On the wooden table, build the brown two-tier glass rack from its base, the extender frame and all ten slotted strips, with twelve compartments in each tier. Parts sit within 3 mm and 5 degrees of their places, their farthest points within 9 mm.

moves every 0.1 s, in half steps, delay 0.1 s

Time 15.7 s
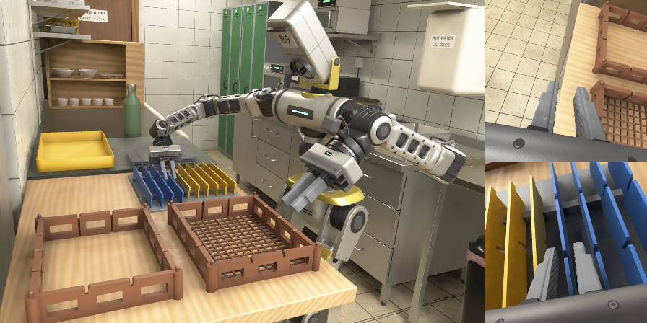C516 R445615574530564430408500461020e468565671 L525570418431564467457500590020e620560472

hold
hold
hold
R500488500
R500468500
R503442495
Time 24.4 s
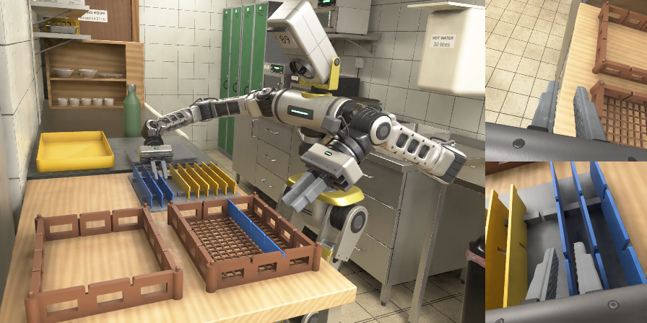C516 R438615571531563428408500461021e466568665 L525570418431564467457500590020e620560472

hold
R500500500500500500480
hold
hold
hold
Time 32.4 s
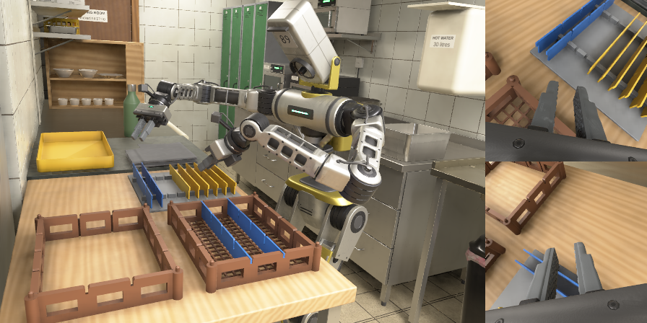C516 R419576561467564430410501543021e463551665 L475586524440566546561501579020e574576476

R425484585502526500500 L456516602500532500500
R425484585502524501500 L455514600500532500500
R425484585500522502500 L455516600500532500500
R430486580500518500500 L457518600500532500500
R438486572500512500500 L457520598500532500500
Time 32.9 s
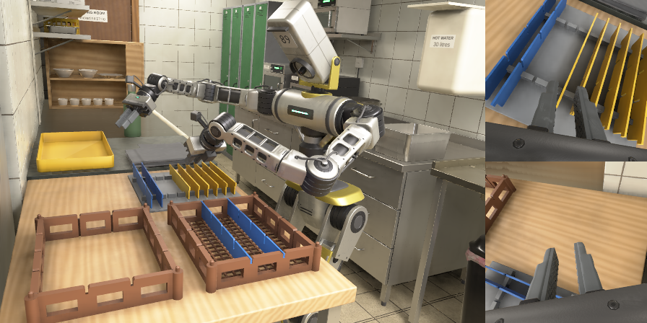C516 R399572584452564440421500562021e468550673 L464591552457566562582500557020e552577489

R454488553500508500500 L458524595500528500500
R470494537 L458530593500520500500
R484496519 L460538585500512500500
L466544569
L476544545
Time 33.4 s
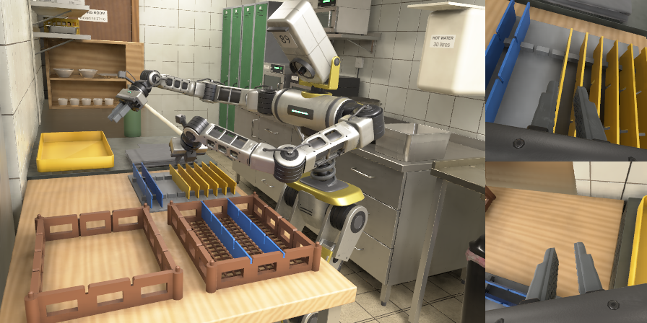C516 R390570595450564442424500566021e469550675 L453599576471566569592500539020e535576509

L488534519
L497520505
L498508500
hold
hold
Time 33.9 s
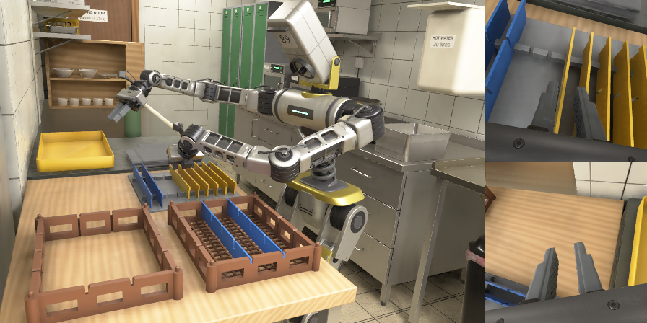C516 R390570595450564442424500566021e469550675 L451605581470566569592500540020e533578515

hold
L500520500
L500540500
L500550500
L500546500
L502528500
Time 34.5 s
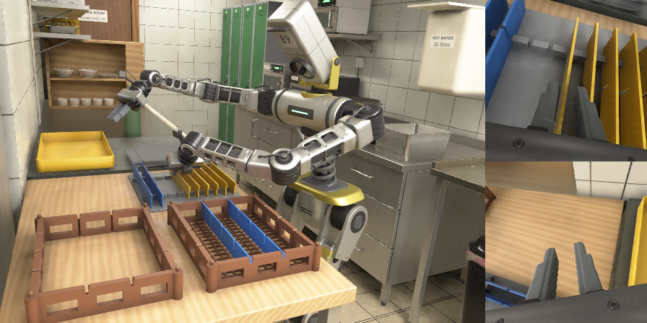C516 R390570595450564442424500565021e469550675 L451612581470566569592500540020e534581517

L502510500
hold
hold
L500500500500500500480
hold
hold
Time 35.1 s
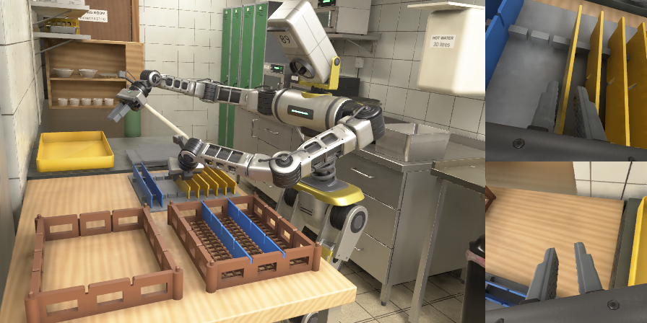C516 R390570595450564442424500565021e469550675 L451616581470566569592500540008e535583517

hold
L500488500
L500470500
L502444493
L508422483
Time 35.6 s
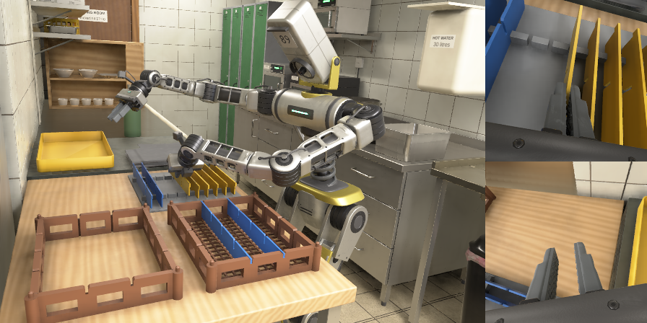C516 R390570595450564442424500566021e469550675 L451611581470566569592500540003e534582516

L520418464500496500500
L535438435500488500500
L542464415500478500500
L543486411500468500500e567518423
L540498415502462500500
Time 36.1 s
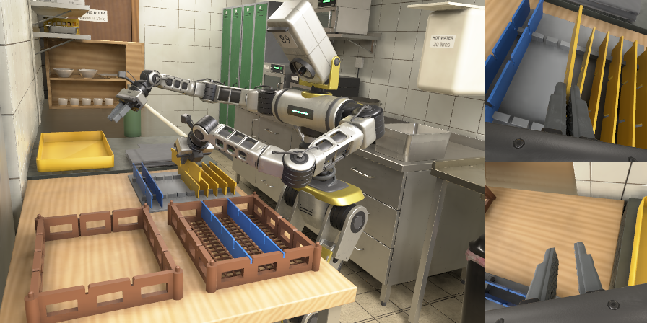C516 R390570595450564442424500565021e469550675 L458596565461566564586501551003e540577501

L539500418502462500500
L540500415500462500500
L540500415500462500500
L540500415500460500500
L540500415500460498500
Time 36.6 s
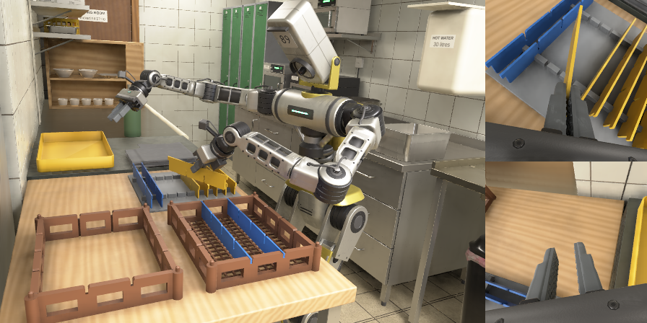C516 R390570595450564442424500565021e469550675 L469595542441566547562500578003e560580485

L542502413500462498500
L542502413500462500500
L542500413500460500500
L542500415500460500500
L542500413500462500500
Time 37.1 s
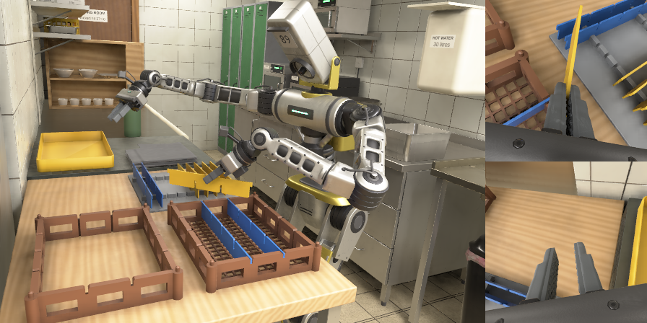C516 R390570595450564442424500565021e469550675 L480595519428566522530500596003e580580476

L544500412500462500500
L546500412500460500500
L546502414500460500500
L544500412500462498500
L546500412500462498500
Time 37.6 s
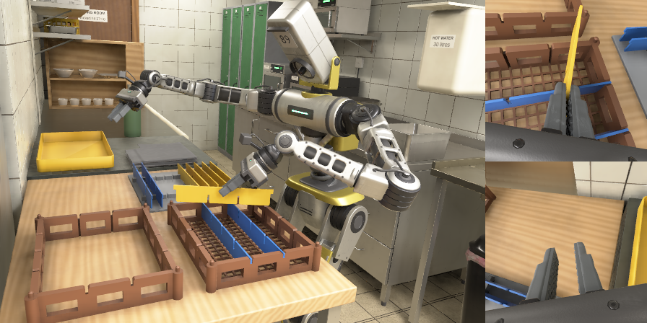C516 R390570595450564442424500565021e469550675 L492596495425565495494500600003e597578473

L548502411500460500500
L549502409500462500500e553476499
L551504409500470500500
L548510413500480500500
L538518432500490500500
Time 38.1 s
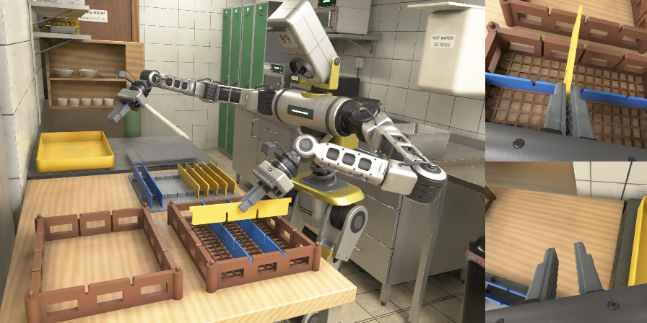C516 R390570595450564442424500565021e469550675 L505596471430566472463500593003e611573473

L523520461
L510518483
hold
hold
hold
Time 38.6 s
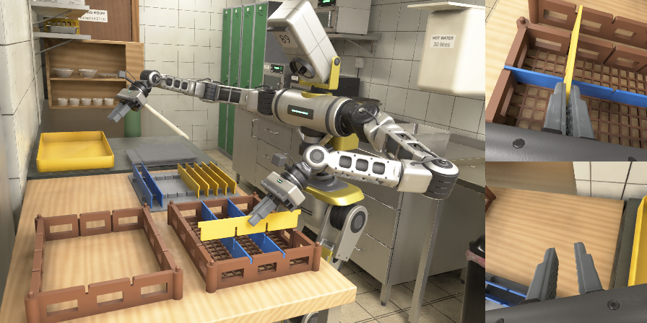C516 R390570595450564442424500566021e469550675 L509600463431566470460500592003e619570474

hold
hold
L499500502
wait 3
L500508500
L500516500
L500530500
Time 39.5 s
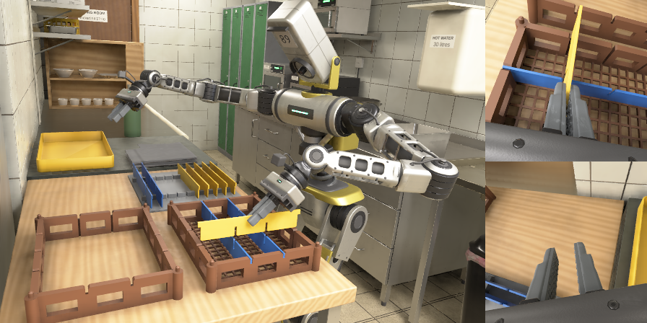C516 R390570595450564442424500566021e469550675 L509601464431566470461500592003e619570474

L500540500
L500546500
L500542500
L500536500
L500528502
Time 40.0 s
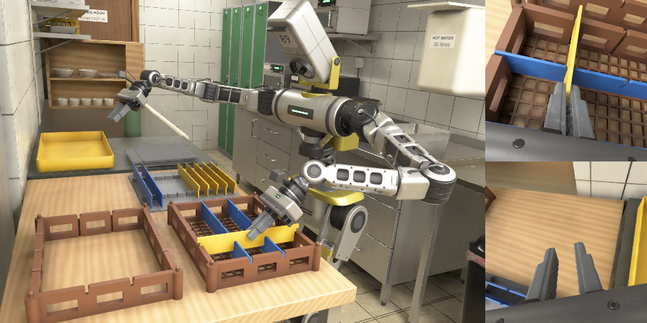C516 R390570595450564442424500565021e469550675 L509611464431566470461500592003e619574475

L500514500
hold
L500502500
hold
L500502500500500500517
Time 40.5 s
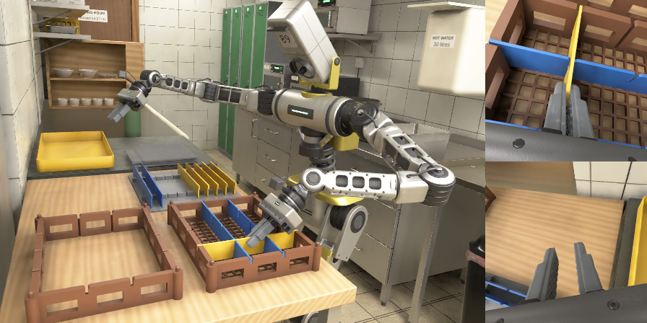C516 R390570595450564442424500566021e469550675 L509614464431566470460500592003e619575476

hold
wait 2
L500496500
L500478500
L497458505
L486444526500504500500
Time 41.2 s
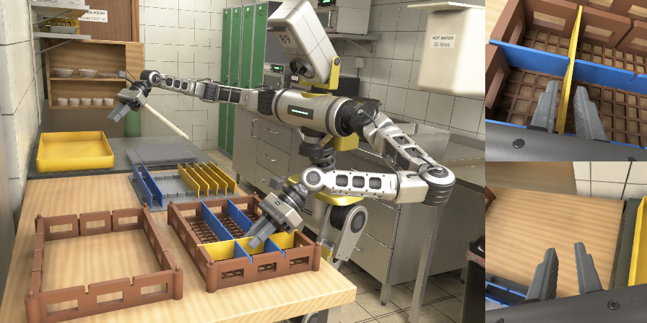C516 R390570595450564442424500566021e469550675 L509613464431566470460500592020e619575476

L474444552500510500500e470494489
L464458575500522500500
L458478587500532498500
L457490589500536498500
L458496587500536500500
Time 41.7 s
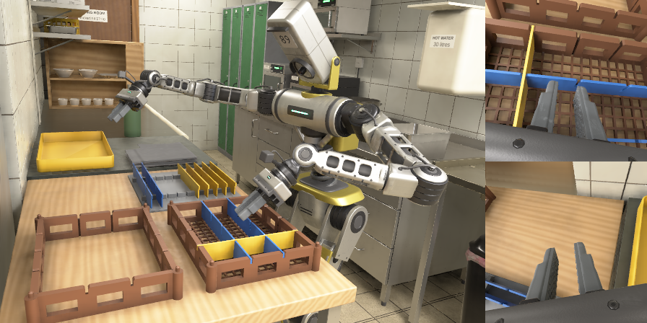C516 R390570595450564442424500566021e469550675 L502601479427566481474500597020e611575473

L460498587500538500500
L462500586500538500500
L462500586500538500500
L462500586500536500500e443508502
Re502494500 L462500586500536500500
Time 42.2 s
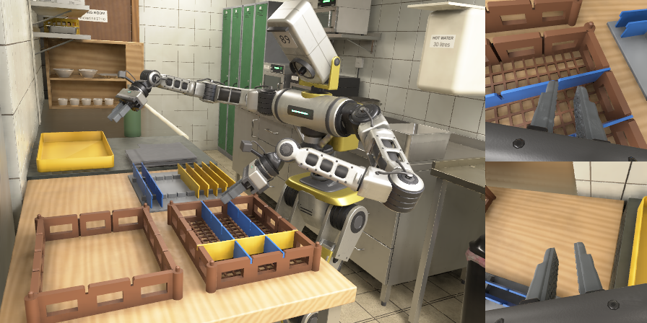C516 R390570595450564442424500566021e469550675 L491601502425566506509501600020e598580474

L462500586500538500500
L465500588502538500500
L464500586500536498500
L464500586500536498500
L464500586500538500500
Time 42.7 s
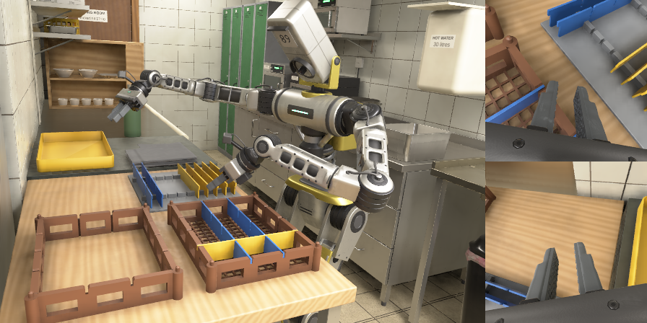C516 R390570595450564442424500566021e469549675 L482601525432567531542501591020e581581477

L466500585500538500500
L466500583500536500500
L468500585500536500500
L468500585500538500500
L467500583500538500500
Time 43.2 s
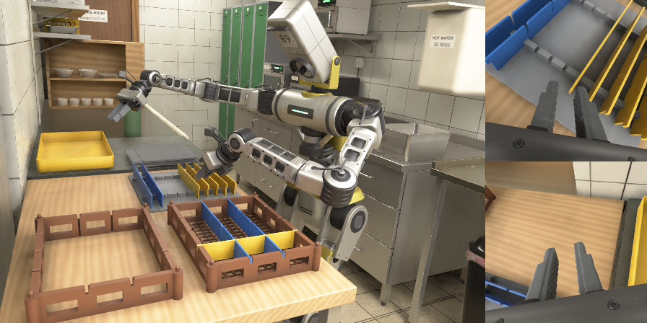C516 R390570595450564442424500566021e469549675 L472601549447567552570501571020e562582485

L466500583500536500500
L465502588500534500500
L465506589500532500500
L464510584500522500500
L465514575500510500500
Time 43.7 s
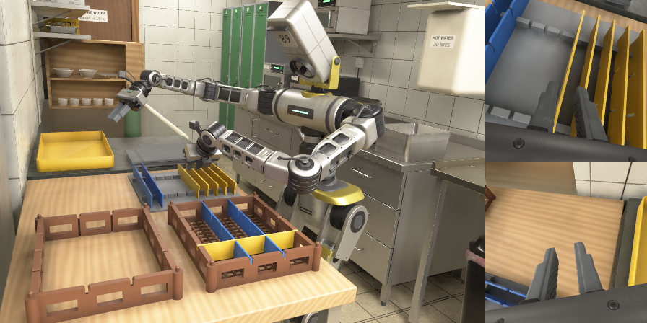C516 R390570595450564442424500566021e469549675 L463601572467568566590500544020e543580501

L476514552500504500500
L486514526
L494510508
hold
hold
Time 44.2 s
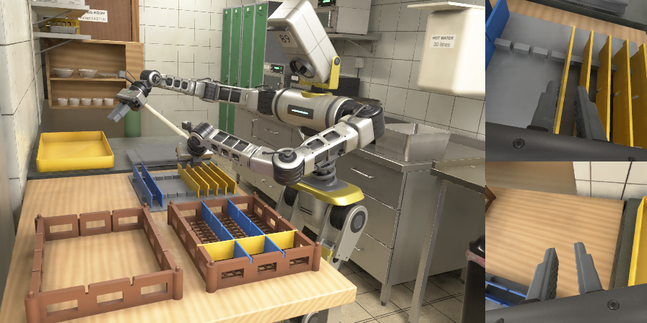C516 R390570595450564442424500566021e469549675 L458605584472568568592500539020e535579511

hold
hold
L500500500
hold
L502500500
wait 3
L500520500
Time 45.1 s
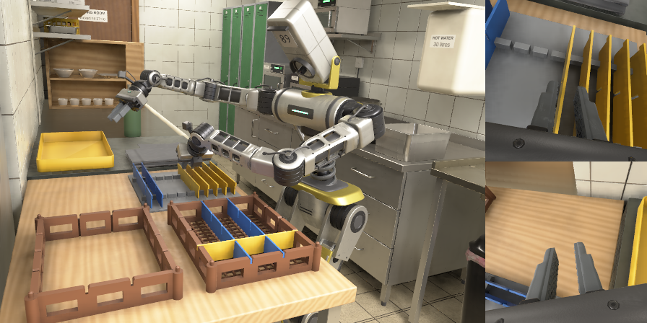C516 R390570595450564442424500566021e469549675 L458605584471568568592500539020e536579511

L500542500
L500552500
L500546500
L500528500
L500510500
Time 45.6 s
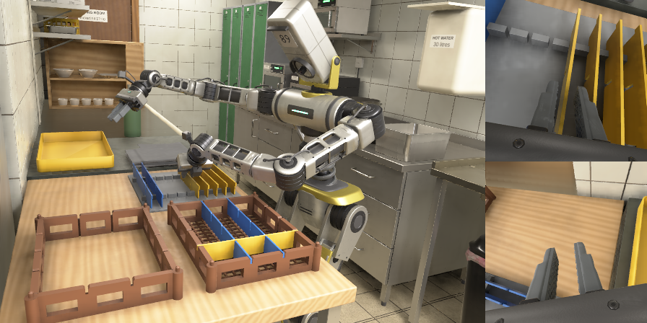C516 R390570595450564442424500566021e469549675 L458614584471568568592500539020e537584512

hold
hold
L500498500500500500480
hold
hold
hold
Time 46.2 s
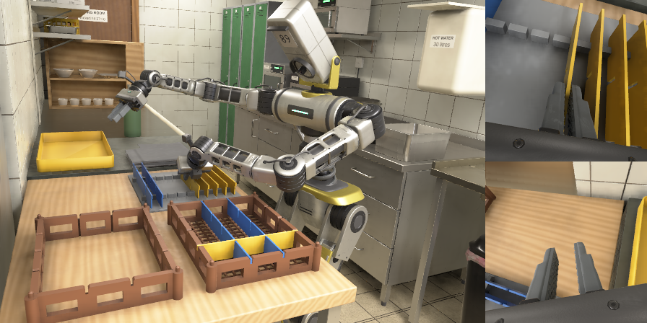C516 R390570595450564442424500566021e469549675 L458616584471568568592500539003e537584513

L500498500
L500480500
L500456498
L505430488
L512418476500498500500
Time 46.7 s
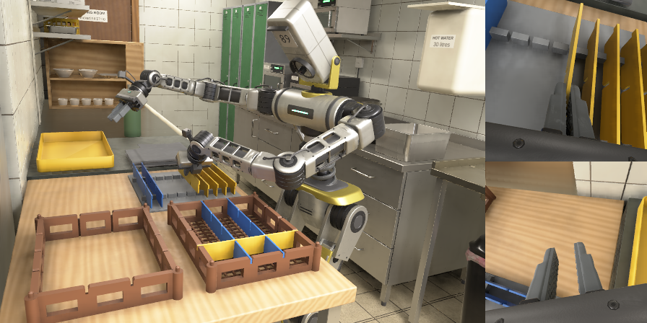C516 R390570595450564442424500566021e469549675 L458609583471568568592500539003e537582512

L523430451500488500500
L531452428500478500500
L533476419500470500500
L531490426500466500500e557510440
L528500431500464500500
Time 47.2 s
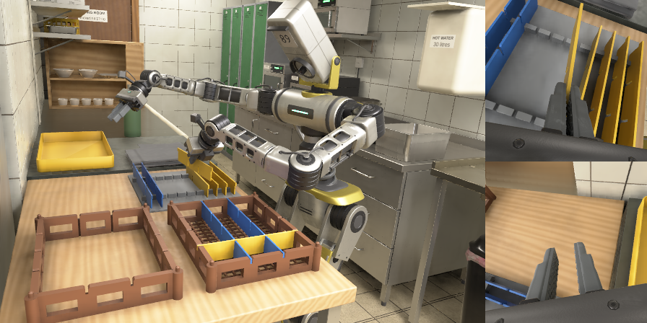C516 R390570595450564442424500565021e469549675 L465596567459568561583500555003e544576497

L525502430500462500500
L527500429502462500500
L529500429502462500500
L529500429500462500500
L529502427500462498500
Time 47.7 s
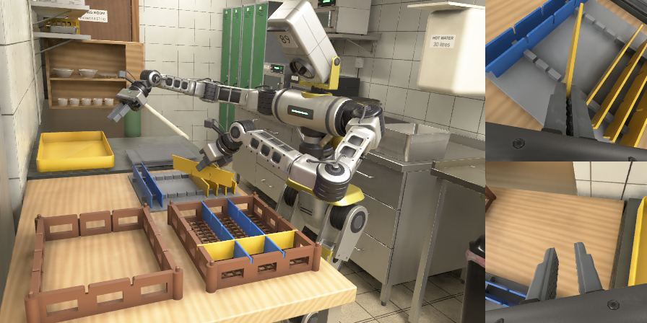C516 R390570595450564442424500565021e469550675 L472596548440567544559500581003e560579484

L529500427500462498500
L529500427500462500500
L529500429500462500500
L531500428500462500500
L531502428500462500500
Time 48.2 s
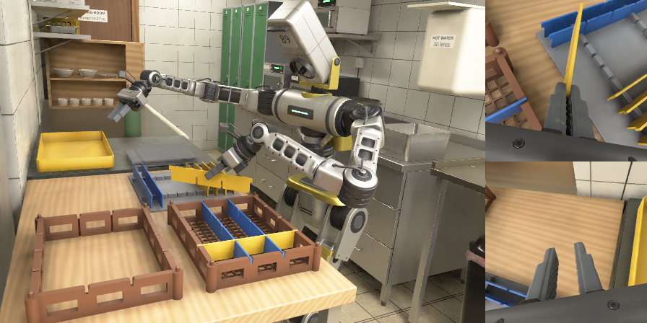C516 R390570595450564442424500565021e469550675 L480596528429568520527500596003e574579478

L531502426500462500500
L533500426500462498500
L533500426500462498500
L533500428500462500500
L535500425500460500500
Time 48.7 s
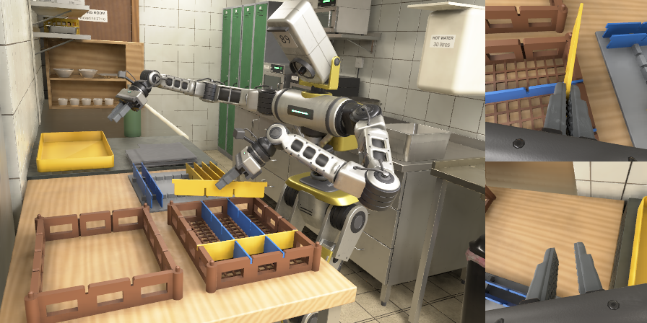C516 R390570595450564442424500565021e469550675 L489596509427568494492500600003e586579475

L536500425500460500500e535488493
L536504423500464500500
L537508420498474500500
L538514422500484498500
L527520446500492498500
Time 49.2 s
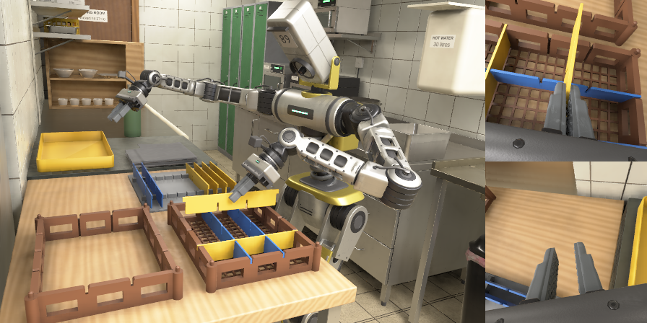C516 R390570595450564442424500565021e469550675 L498597488432567472462500593003e598577473

L515520471
L506514490
hold
hold
hold
L498506500
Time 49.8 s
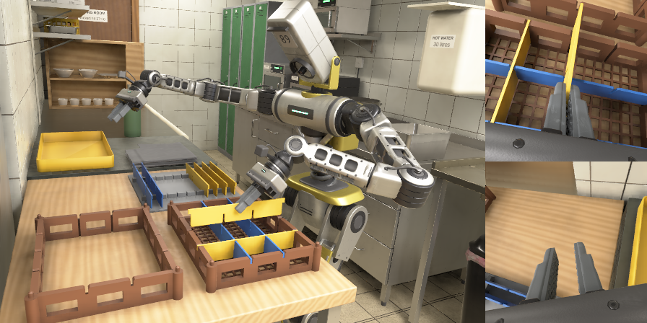C516 R390570595450564442424500566021e469550675 L501600482433568471460500592003e605576473

L498516500
L500530500
L500540500500500502500
L500544500
L502544500
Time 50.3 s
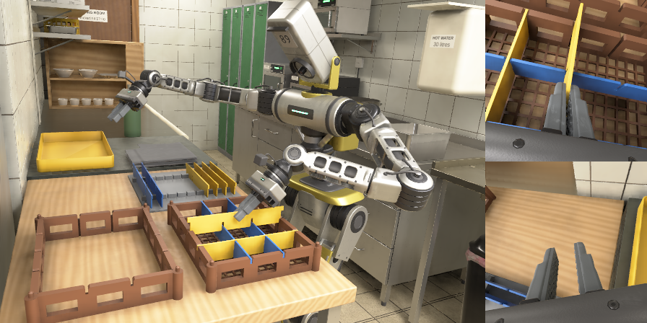C516 R390570595450564442424500566021e469550675 L501607482432568471460500592003e606578474

L500536502
L500528500
L500516500
hold
hold
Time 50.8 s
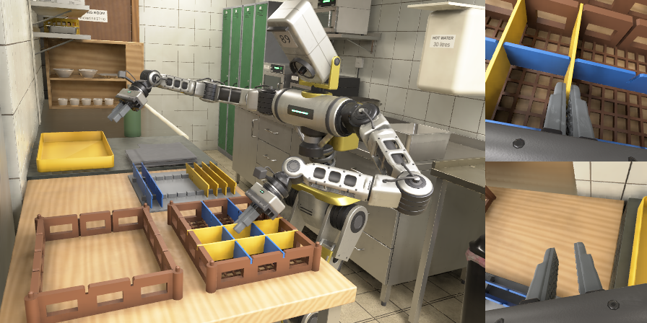C516 R390570595450564442424500566021e469550675 L501614482432567471460500592003e607581475

L500502502500500500517
hold
L500500500
hold
L500488500
L500466500
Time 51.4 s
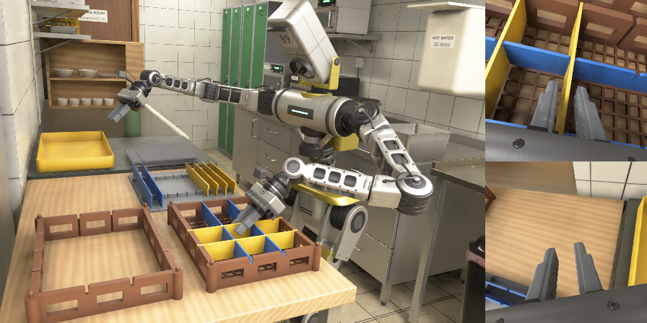C516 R390570595450564442424500566021e469550675 L501615482432567471460500592020e607581475

L494448516500504500500e483480490
L481440546500512500500e464484489
L471450571500522498500
L467470581500532498500
R500500500 L469488580500538500500
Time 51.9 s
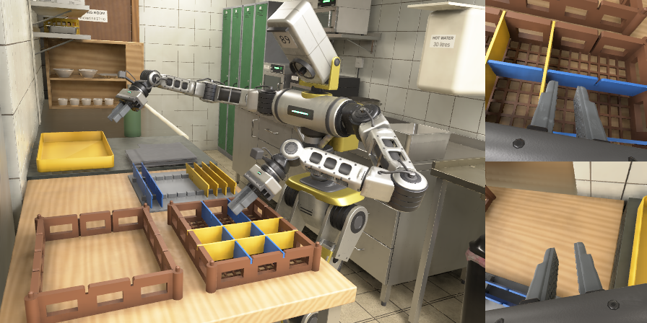C516 R390570595450564442424500566021e469550675 L498603491430568476468500595020e600579473

L469496580500538500500
L468498578500538500500
L470498578500540500500
L472500577502540500500
L473500579500540500500e456496505
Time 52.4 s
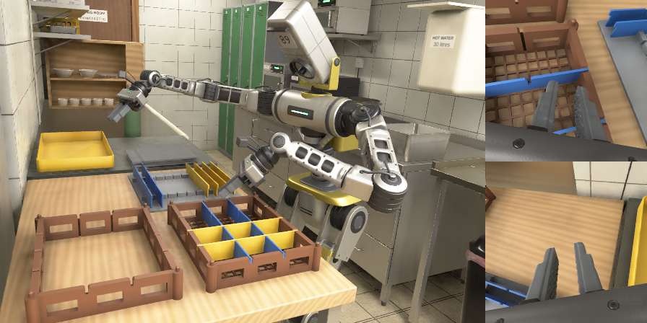C516 R390570595450564442424500566021e469550675 L490601512427568502503501600020e590581474

L473500579500538500500
L473500579500538500500
L473500579500538498500
L474500577500540498500
L474500577500540500500
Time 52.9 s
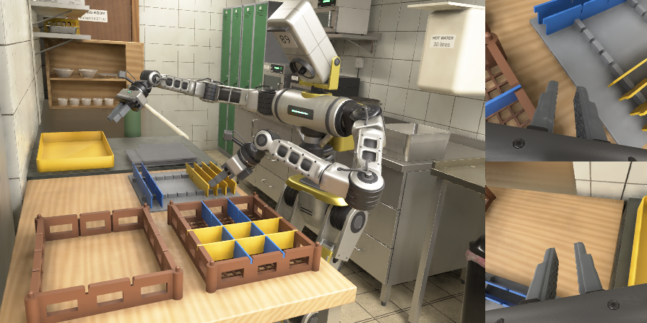C516 R390570595450564442424500566021e469550675 L482601533433569527538501592020e576580477

L474500577500538500500
L477500578500538500500
L476498576500538500500
L476500576500538500500
L476502576500540500500
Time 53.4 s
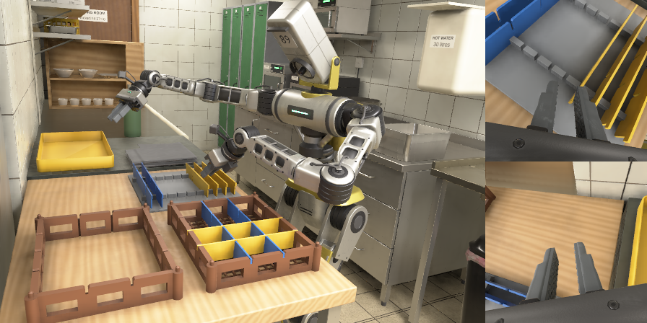C516 R390570595450564442424500566021e469550675 L476601554447569549569501573020e560580484

L476502576500540500500
L477502578500538500500
L475506581500532500500
L470512584500522500500
L473516573500512500500
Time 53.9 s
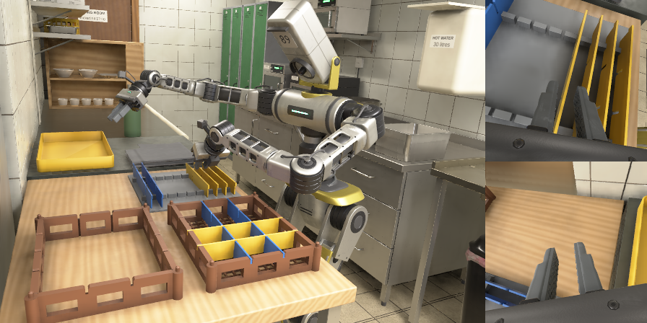C516 R390570595450564442424500566021e469550675 L470602576468569564589500545020e544579498

L481516548
L491514521500500500500
L497508505500500500500
hold
hold
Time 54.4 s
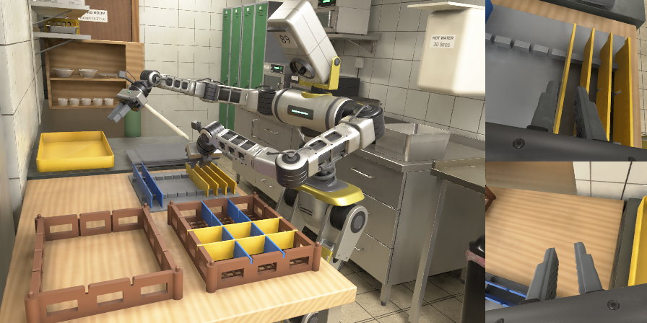C516 R390570595450564442424500566021e469550675 L465605587472570566592500539020e538579507

L500518500
L500540500
L500550500
L500546500
L500528500
